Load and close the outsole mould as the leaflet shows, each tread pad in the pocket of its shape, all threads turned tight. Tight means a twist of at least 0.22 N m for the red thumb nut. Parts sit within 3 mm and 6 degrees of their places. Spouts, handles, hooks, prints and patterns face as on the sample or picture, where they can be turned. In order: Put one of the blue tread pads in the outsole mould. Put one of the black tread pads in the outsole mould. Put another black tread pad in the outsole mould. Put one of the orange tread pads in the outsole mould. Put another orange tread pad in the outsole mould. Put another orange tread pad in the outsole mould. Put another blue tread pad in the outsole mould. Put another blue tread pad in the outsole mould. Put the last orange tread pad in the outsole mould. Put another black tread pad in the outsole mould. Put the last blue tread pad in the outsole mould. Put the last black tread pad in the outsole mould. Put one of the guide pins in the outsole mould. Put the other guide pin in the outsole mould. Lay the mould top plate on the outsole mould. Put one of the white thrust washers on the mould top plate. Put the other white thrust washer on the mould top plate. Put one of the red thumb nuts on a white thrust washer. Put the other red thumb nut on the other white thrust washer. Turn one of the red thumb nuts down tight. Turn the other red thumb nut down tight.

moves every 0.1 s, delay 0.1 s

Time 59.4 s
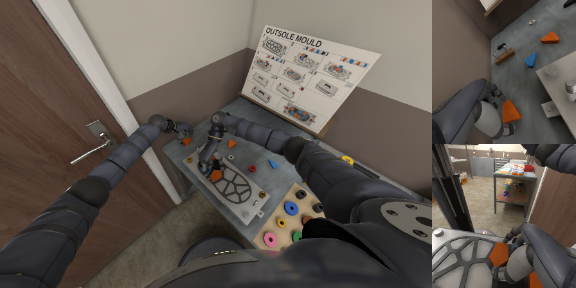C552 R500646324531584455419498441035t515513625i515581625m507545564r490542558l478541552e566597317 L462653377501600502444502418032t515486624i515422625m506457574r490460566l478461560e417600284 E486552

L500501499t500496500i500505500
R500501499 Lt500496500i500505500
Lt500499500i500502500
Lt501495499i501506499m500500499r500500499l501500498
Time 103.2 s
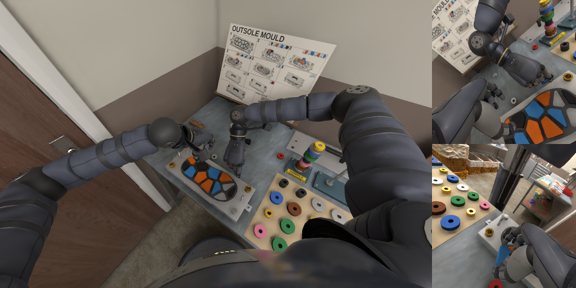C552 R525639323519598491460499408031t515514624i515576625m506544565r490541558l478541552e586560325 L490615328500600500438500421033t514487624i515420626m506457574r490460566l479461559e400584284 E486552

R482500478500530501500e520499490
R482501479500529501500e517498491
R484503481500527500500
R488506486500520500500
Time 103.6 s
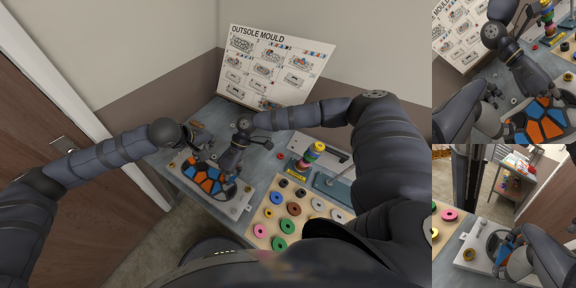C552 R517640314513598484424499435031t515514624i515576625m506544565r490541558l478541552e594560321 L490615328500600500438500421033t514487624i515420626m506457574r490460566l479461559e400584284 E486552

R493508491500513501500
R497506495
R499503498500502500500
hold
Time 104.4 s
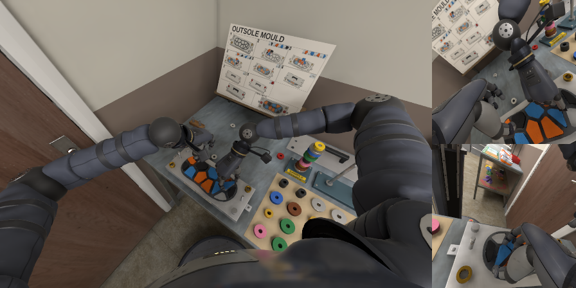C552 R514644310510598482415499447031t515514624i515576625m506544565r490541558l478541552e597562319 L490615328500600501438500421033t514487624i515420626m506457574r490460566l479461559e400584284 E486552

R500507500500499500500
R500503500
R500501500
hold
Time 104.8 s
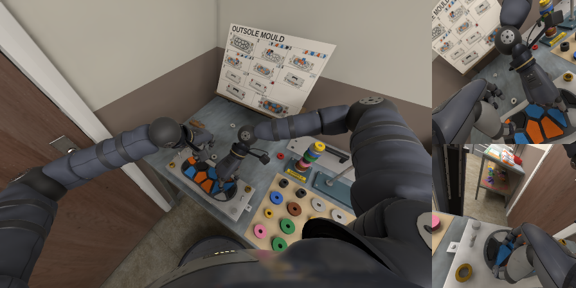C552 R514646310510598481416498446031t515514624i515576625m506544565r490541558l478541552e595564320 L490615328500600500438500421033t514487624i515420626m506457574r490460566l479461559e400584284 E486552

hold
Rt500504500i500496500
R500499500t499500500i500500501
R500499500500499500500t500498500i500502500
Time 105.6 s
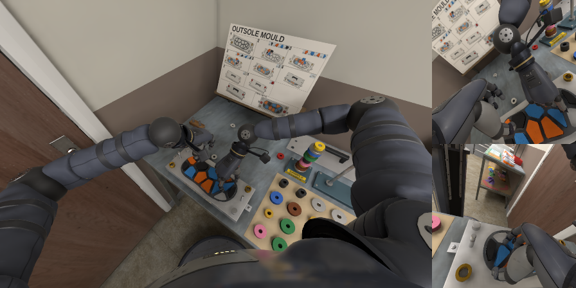C552 R514644311510598481416498445037t515511624i515580625m506544565r490541558l478541552e596564320 L490615328500600500438500421033t514487624i515420626m506457574r490460566l479461559e400584284 E486552

R510488522500515500500i500504500m500500506r500499506l501497503
R515493534500522500500m500500506l501498503
R519498542500527500500m500500504r500499505l500499503
R521500546500529501500m500500503l500500502
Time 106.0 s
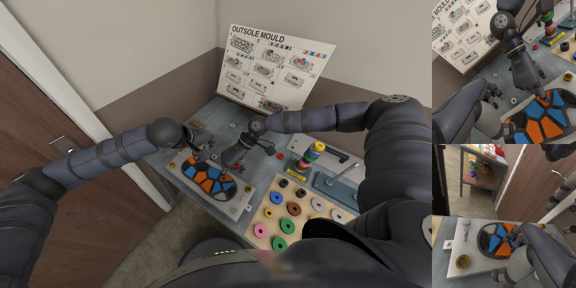C552 R519640322505598480405498468041t515508624i515585626m506544572r490540563l479539556e602560316 L490615328500600501438501421033t514487624i515420626m506457574r490460566l479461559e400584284 E486552

R521500546500530500500l500500502e518494486
R521500546500530500500r500500501
R520499547501530500500l500500502
R521499547501530500500
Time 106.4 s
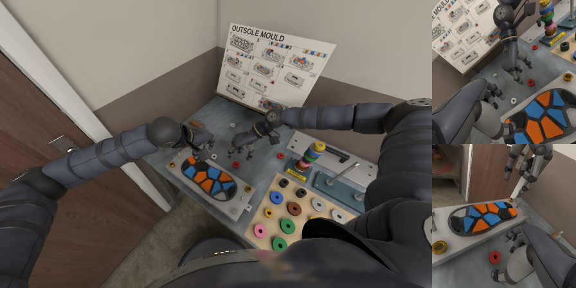C552 R527640342495598479401498512041t515508624i515585625m506544574r490540566l479539558e610558310 L490615328500600500438500421033t514487624i515420626m506457574r490460566l479461559e400584284 E486552

R521499547501530500500
R521501546500530500500e500493501
R520503544500529499500
R517508540501526499500
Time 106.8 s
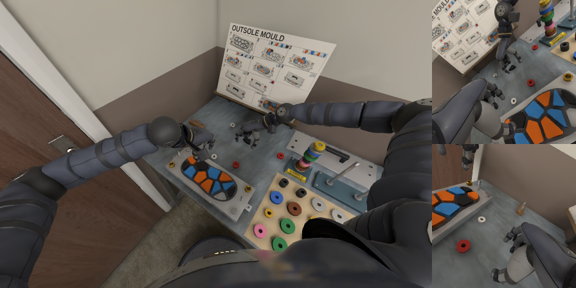C552 R536640362487598483416498555041t515508624i515585625m506544574r490540566l478539559e612556308 L490614328500600501438500421033t514487624i515420626m506457574r490460566l479461559e400584284 E486552

R514514533501522500500
R510519521501514500500
R505519510500507499500
R501512503
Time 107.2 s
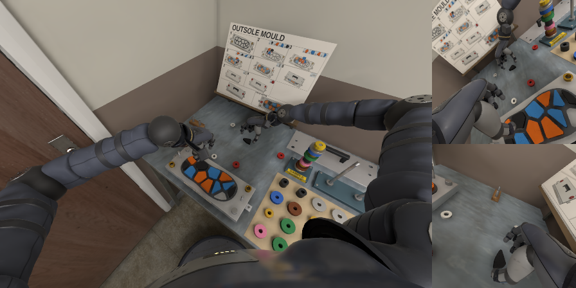C552 R542646374483598488434498575041t515508624i515585625m506544574r490540566l478539559e609557311 L490614328500600501438500421033t514487624i515420626m506457574r490460566l479461559e400584284 E486552

R500504501501501500500
R500500500501500500500
R500500499
R500501499t500504500i500496500
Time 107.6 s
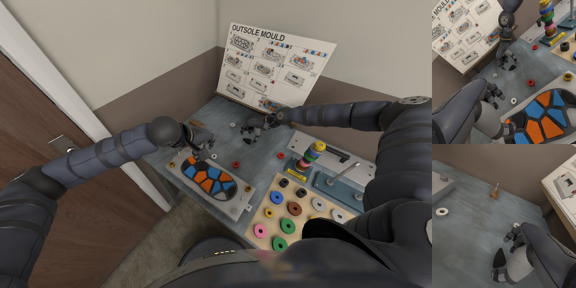C552 R542648375483598488435498576041t515508624i515585625m506544574r490540566l478539559e608558312 L490614328500600501438500421033t514487624i515420626m506457574r490460566l479461559e400584284 E486552

R500507500t500505500i500495500
R500513500
R500512500t500504500i500495500
R500508500t500503500i500495500
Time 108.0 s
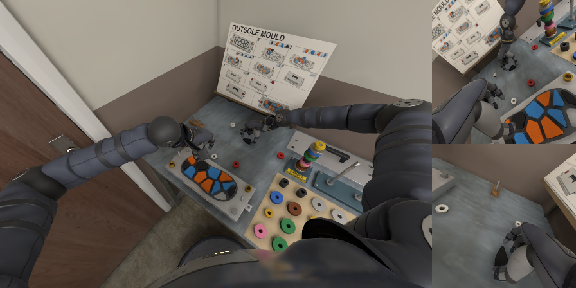C552 R542651375483598488435498576035t515513624i515580625m506544574r490540566l478539559e608560312 L490614328500600500438500421033t514487624i515420626m506457574r490460566l479461559e400584284 E486552

Rt500503500i500495500
Rt500504500i500495500
Rt500504500i500495500
Rt500501500i500498500
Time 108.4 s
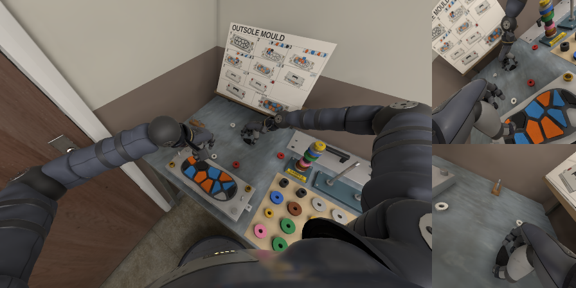C552 R542653375483598488435498576029t515516624i515575626m506544574r490540566l478539559e607561312 L490614328500600500438500421033t514487624i515420626m506457574r490460566l479461559e400584284 E486552

Rt501505499i501494499m500500499r500500499l501500499
Rt501507499i501493499m500500497r500500497l501500497
R500498500t501509499i501492499
R500486498m500500497r500500497
R497473494500499500500m500500497r500500497l500500498e506481497
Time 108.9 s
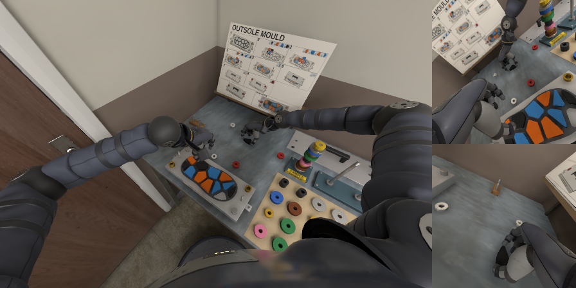C552 R542653375483598488435498576028t515516624i516574626m506544571r491540563l479539557e607561312 L490614328500600500438500421033t514487624i515420626m506457574r490460566l479461559e400584284 E486552

R489467479500495500500m500500497l500500498e510474493
R482469462500490500500t500507499m500500497r500500497l500501498e513480489
R476481449499487500500e514493486
R473493444499486500500m500500497r499501498l500501498e510500490
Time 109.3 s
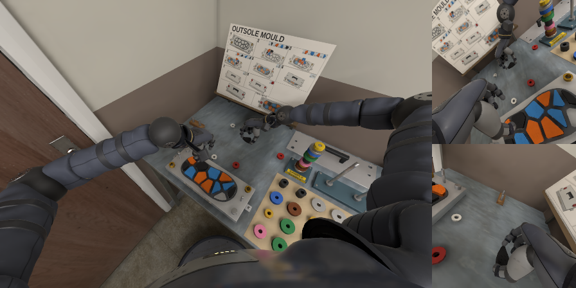C552 R538641366484598487430498571027t515517624i516574626m506544568r491540561l479539555e611553309 L490615328500600500438500421033t514487624i515420626m506457574r490460566l479461559e400584284 E486552

R471499442500486500500e505504494
R471500441500486500500e503506496
R471500441499486500500m500501499r500501499l500501499
R471500442499486500500
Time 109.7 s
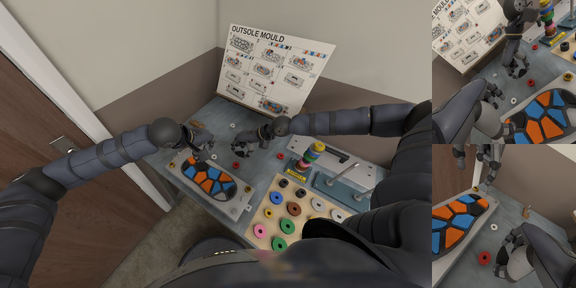C552 R526640342488598484417498555027t515517624i516574626m506544565r490541559l478540553e615554305 L490615328500600500438500421033t514487624i515420626m506457574r490460566l479461559e400584284 E486552

R471501442500485500500
R472501442500486500500
R473501444500486500500
R475501449500487501500
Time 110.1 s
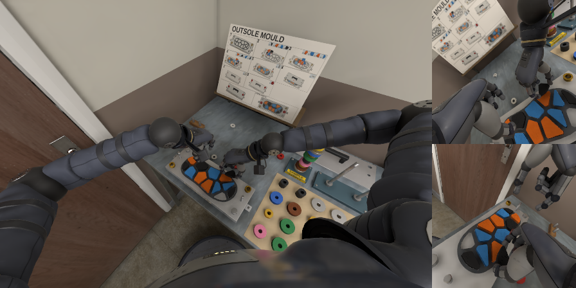C552 R514640316491598482407499536028t515517624i516574626m506545564r490541558l478541552e612558308 L490615328500600500438500421033t514487624i515420626m506457574r490460566l479461559e400584284 E486552

R481506462499491501500
R488510476499494500500
R494507489
hold
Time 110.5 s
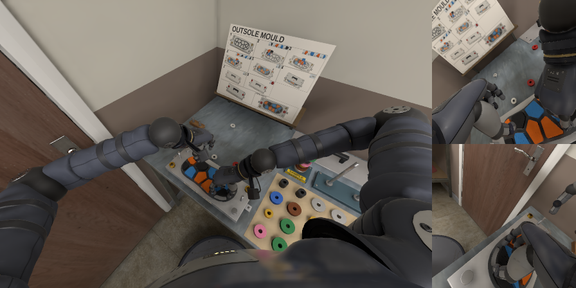C552 R505642300494598480403498523028t515517624i516574626m506545564r490541558l478541552e606565312 L490615328500600500438500421033t514487624i515420626m506457574r490460566l479461559e400584284 E486552

R500500499
hold
hold
R499501502500502500500
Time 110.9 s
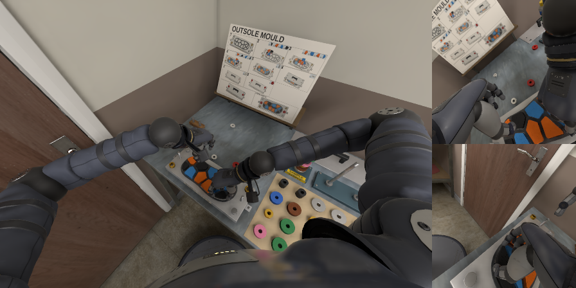C552 R505643299494598480402498522028t515517624i516574626m506545564r490541558l478541552e605566313 L490615328500600501438500421033t514487624i515420626m506457574r490460566l479461559e400584284 E486552

R499502503500504500500
R499505502
R499508501
R500508500
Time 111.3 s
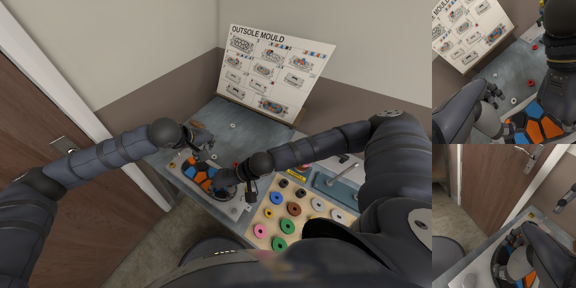C552 R504644300493598480403498525028t515517624i516574626m506545564r490541558l478541552e605568312 L490615328500600500438500421033t514487624i515420626m506457574r490460566l479461559e400584284 E486552

R500507500
R500504500501500500500
Re499500501
hold
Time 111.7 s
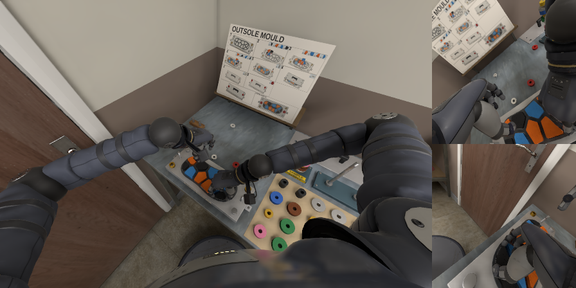C552 R504647299493598480403498525028t515516624i516573626m506545564r490541558l478541552e605570312 L490615328500600501438500421033t514487624i515420626m506457574r490460566l479461559e400584284 E486552

hold
Rt501506500i500495499r500501499
Rt500502500i500498500r500501500
R500499501500499500500t500499500i500501500r500499500
R500498501t500498500i500502500r500499500
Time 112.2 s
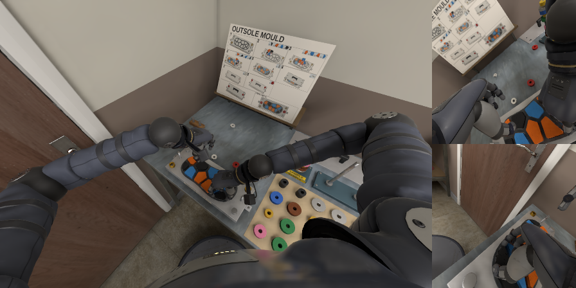C552 R504647299493598481403498525028t515516624i516574626m506545564r490542557l478541552e605569312 L490615328500600501438500421033t514487624i515420626m506457574r490460566l479461559e400584284 E486552

R500495500t500497500i500503500
R500489499500501500500t499496500i500504500
R500480499t500494500i500508500m500499504r500500502l501498502
R500474500t500496500m500499507r500501504l501498503
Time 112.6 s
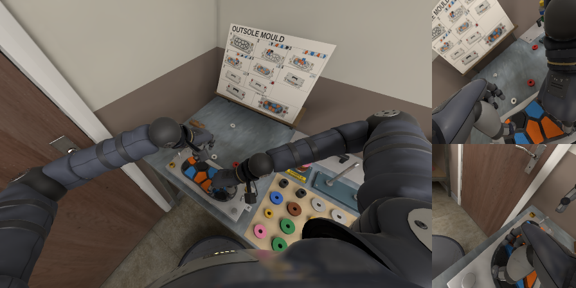C552 R504644299493598481403498525033t515513624i516577626m506545564r490541558l478541552e605568312 L490615328500600500438500421033t514487624i515420626m506457574r490460566l479461559e400584284 E486552

R500474500t500498500m500499507r500499506l501498503
R500479499m500500505l500500505
R500489499m500500503r500499504l500500504
R500497500m500500502
